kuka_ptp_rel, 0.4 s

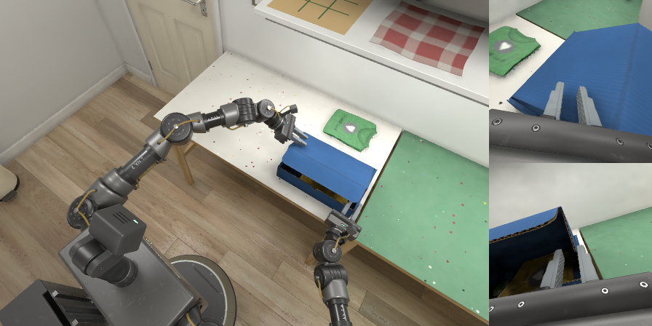R joints 72 60 -90 108 23 -41 76, 709 -348 130, 100 8 -1, 8 -100 -6, 22. L joints 105 1 -114 42 -20 35 102, 783 -60 181, 37 -74 -57, -89 -45 0, 22. Torso joints 534. Base. Camera 172 -312 1060, 37 35 -86, 67 -75 -1

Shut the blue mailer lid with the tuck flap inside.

R: PTP_REL {A1 -0.85, A2 4.43, A3 -0.78, A4 9.04, A5 2.07, A6 -2.98, A7 -3.04}
L: PTP_REL {A1 -0.10, A2 0.03, A3 0.00, A4 0.04, A5 0.05, A6 -0.07, A7 -0.04}
L: GRIP(22.5)
SET_torso({t1 1.1})
